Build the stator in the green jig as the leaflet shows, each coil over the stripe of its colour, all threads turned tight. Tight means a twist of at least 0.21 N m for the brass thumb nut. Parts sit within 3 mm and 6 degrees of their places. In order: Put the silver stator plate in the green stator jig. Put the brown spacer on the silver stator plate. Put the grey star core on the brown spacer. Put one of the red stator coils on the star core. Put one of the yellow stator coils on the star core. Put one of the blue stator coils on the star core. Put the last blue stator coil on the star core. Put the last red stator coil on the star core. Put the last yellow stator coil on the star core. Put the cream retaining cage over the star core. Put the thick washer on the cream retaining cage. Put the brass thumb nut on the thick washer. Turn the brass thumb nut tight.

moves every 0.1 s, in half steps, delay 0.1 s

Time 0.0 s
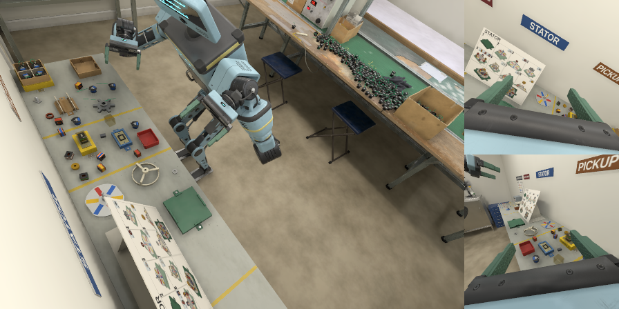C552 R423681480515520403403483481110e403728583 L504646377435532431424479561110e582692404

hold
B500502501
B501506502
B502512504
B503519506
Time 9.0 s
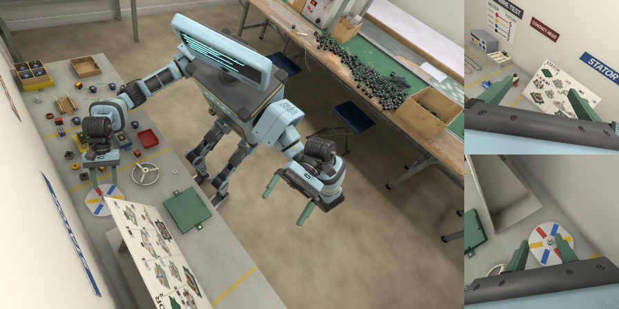C552 R433720356516578440404499473047e436704460 L567646318448533421415479548110e640692358

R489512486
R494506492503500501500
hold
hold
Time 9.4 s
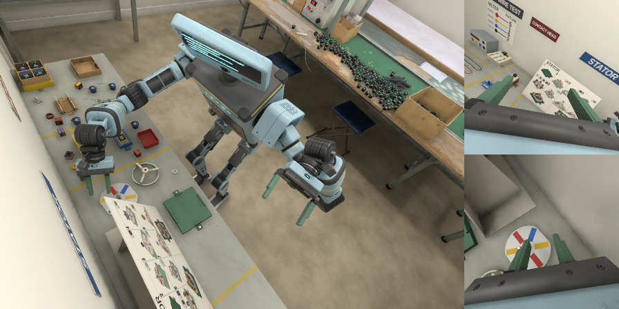C552 R430723352515582445403500474044e438699455 L567646318448532421415479548110e640692358

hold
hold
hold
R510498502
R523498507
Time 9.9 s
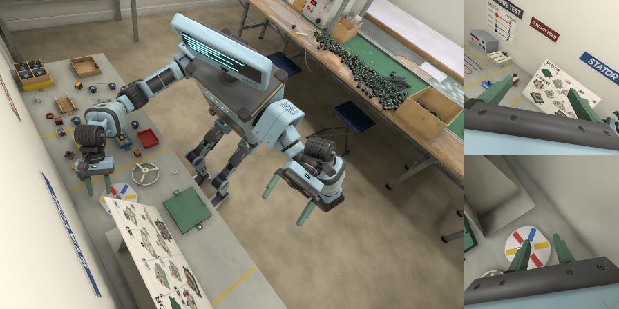C552 R430723352515582445403500475044e439699455 L567646318448532421415479548110e640692358

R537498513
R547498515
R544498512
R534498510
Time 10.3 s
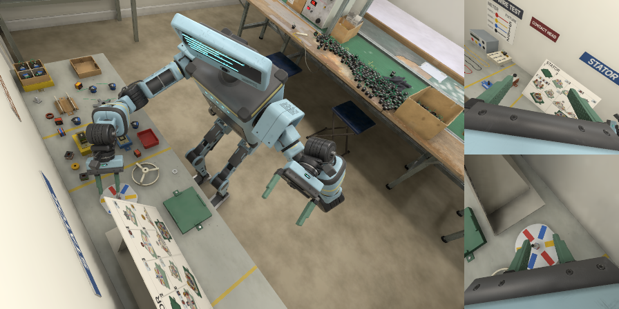C552 R439723355514582444403500475044e438703457 L567646318448532421415479548110e640692358

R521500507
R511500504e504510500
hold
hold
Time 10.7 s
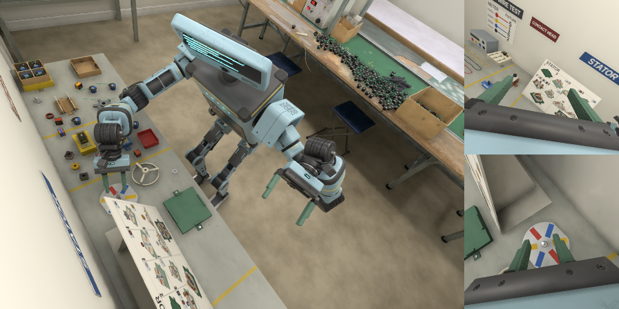C552 R443723356514582445403500475044e438705458 L567646318448532421415479548110e640692358

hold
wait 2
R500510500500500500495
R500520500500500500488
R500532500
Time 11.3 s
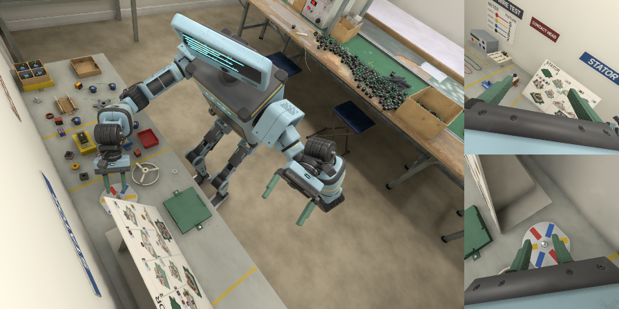C552 R443724356515582445403500475034e438706458 L567646318448532421415479548110e640692358

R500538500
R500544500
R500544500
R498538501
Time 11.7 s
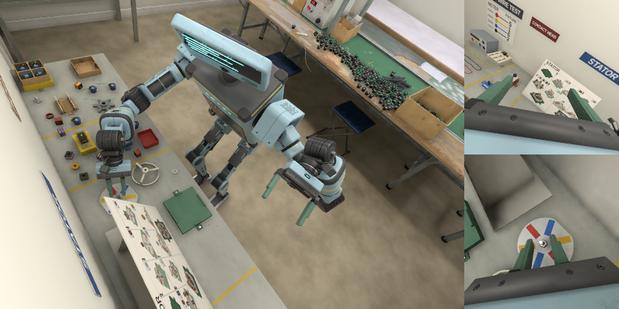C552 R443733356515582445403500475032e439709460 L567646318448532421415479548110e640692358

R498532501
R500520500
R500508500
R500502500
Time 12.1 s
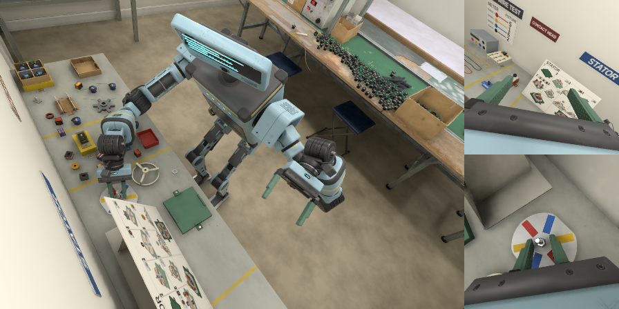C552 R443738356514582445403500475032e440712461 L567646318448532421415479548110e640692358

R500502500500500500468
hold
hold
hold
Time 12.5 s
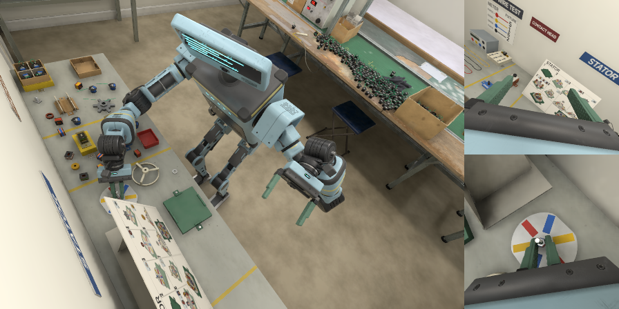C552 R443739356514582445403500475016e440713461 L567646318448532421415479548110e640692358

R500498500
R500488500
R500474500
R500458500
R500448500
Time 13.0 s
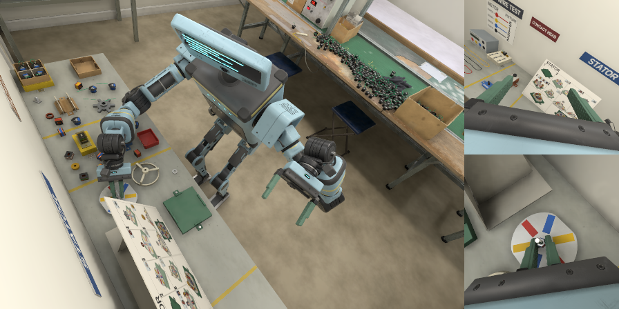C552 R443735356515582445403500475016e440711460 L567646318448533421415479548110e640692358

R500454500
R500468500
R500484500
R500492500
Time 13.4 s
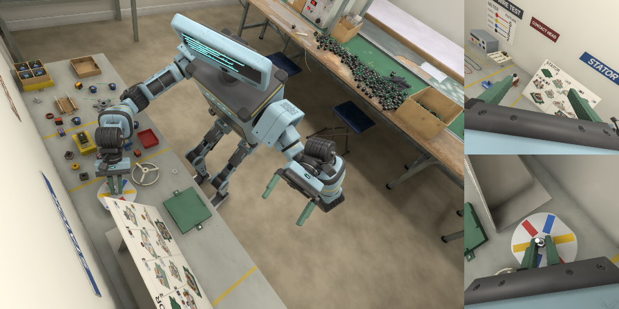C552 R442727356514582445403500475016e438707459 L567646318448532421415479548110e640692358

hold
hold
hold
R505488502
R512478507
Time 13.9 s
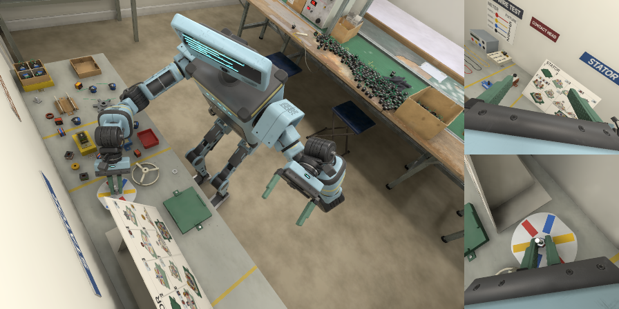C552 R442727356514582445403500475016e438707459 L567646318448532421415479548110e640692358

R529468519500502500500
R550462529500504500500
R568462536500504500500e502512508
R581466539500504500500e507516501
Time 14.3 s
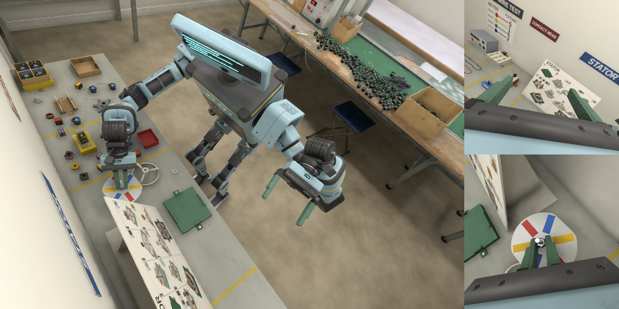C552 R449720360513582444403500476016e437707460 L567646318448532421415479548110e640692358

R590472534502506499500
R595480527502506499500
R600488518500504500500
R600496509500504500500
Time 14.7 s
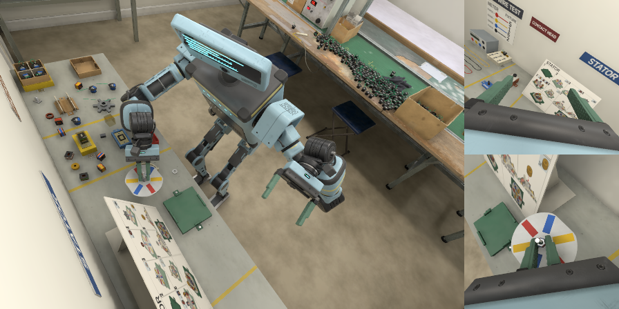C552 R468714367511582444402500480016e440709459 L567646318448532421415479548110e640692358

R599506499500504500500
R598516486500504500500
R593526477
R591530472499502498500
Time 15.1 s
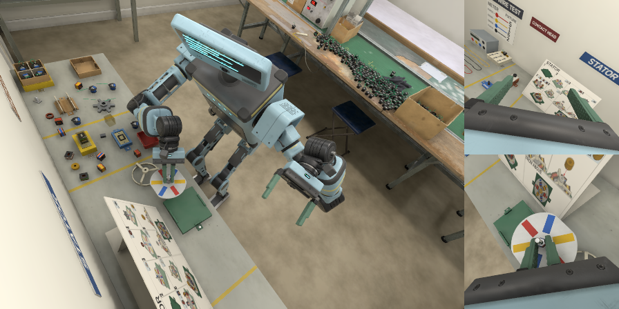C552 R490716366509582444401499484016e449711451 L567646318448533421415479548110e640692358

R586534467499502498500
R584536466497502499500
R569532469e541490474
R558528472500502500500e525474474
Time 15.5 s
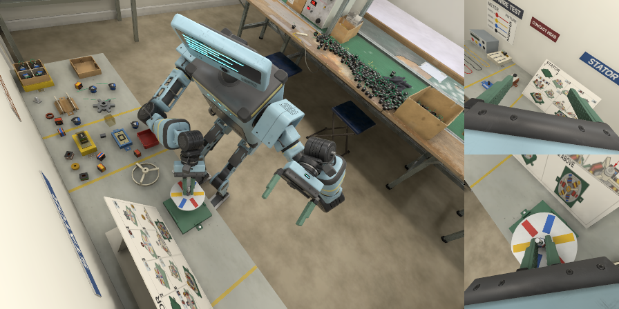C552 R509724359508582444401500485016e461712443 L567646318448533421415479548110e640692358

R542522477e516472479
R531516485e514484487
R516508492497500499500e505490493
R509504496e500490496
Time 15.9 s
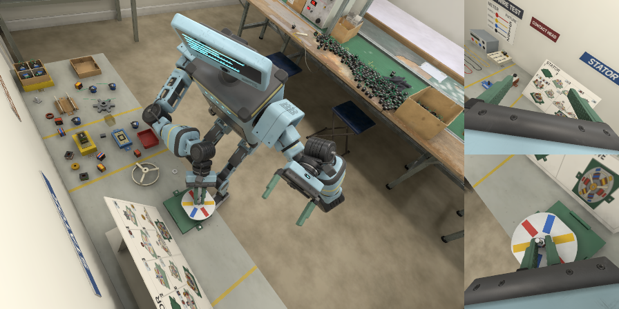C552 R520729353508582444401500487016e466708439 L567646318448533421415479548110e640692358

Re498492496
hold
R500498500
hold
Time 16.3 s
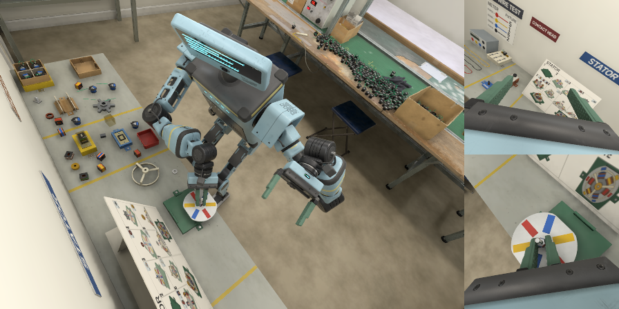C552 R521730353508582443401500487016e466706438 L567646318448532421415479548110e640692358

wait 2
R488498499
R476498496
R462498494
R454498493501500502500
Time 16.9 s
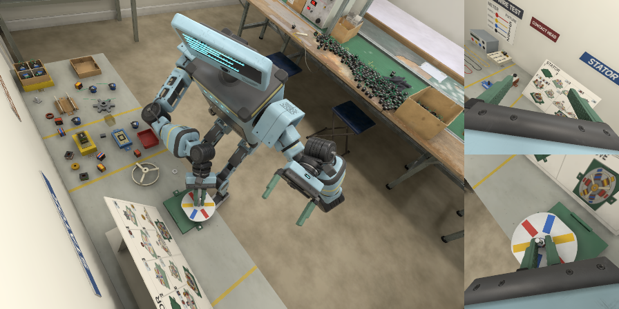C552 R518730352508582443401500487016e465706439 L567646318448532421415479548110e640692358

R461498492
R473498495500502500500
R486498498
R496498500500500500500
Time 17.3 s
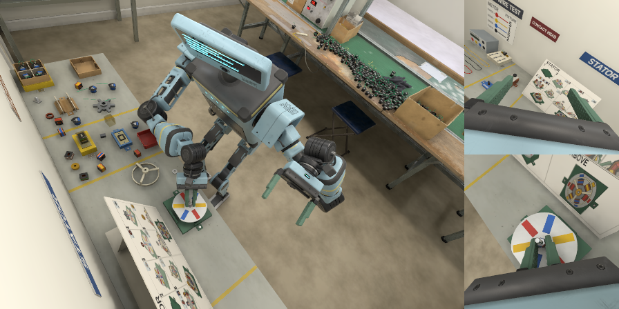C552 R510730351507582443401500487016e461706440 L567646318448532421415479548110e640692358

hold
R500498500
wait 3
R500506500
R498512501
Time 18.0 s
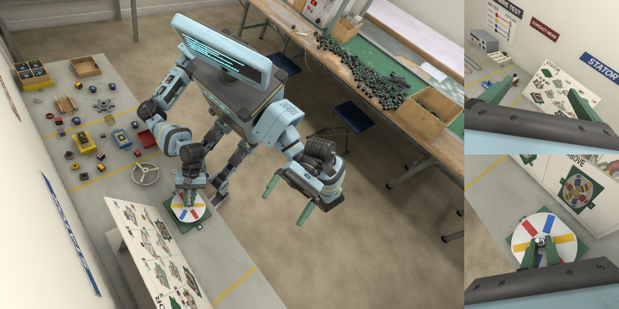C552 R509729351507582443401500487016e460706441 L567646318448532421415479548110e640692358

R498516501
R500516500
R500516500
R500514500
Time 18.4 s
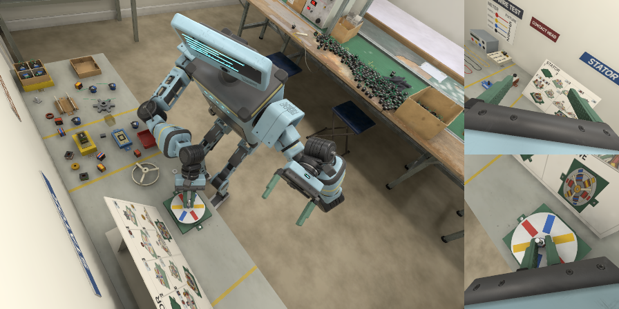C552 R509733351507582443401500487016e460707441 L567646318448532421415479548110e640692358

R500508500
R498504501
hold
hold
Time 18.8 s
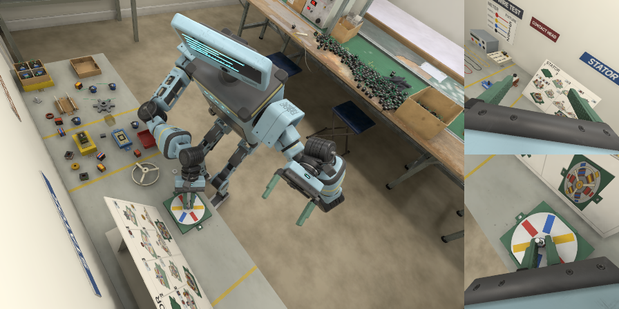C552 R509735351507582443401500487016e460708442 L567646318448532421415479548110e640692358

hold
R500500500500500500514
hold
hold
hold
